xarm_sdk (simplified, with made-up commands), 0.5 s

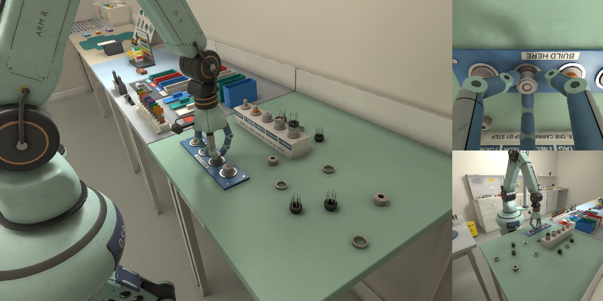R 334 145 36, 1 1 -100, 22 98 1, 22, tips 0 -19 146, 16 9 146, -17 10 146. Base. Camera 259 -559 497, 13 83 -54, 97 -22 -11
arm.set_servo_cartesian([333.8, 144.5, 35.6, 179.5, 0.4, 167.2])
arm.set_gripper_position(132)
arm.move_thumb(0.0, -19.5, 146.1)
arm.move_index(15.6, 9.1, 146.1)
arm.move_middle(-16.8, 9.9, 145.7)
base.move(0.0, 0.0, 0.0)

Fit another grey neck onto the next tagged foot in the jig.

arm.set_servo_cartesian([333.5, 144.6, 29.9, 179.5, 0.4, 167.2])
arm.set_gripper_position(44)
arm.move_thumb(0.0, -15.5, 144.6)
arm.move_index(10.6, 6.6, 144.1)
arm.move_middle(-12.4, 6.3, 143.7)
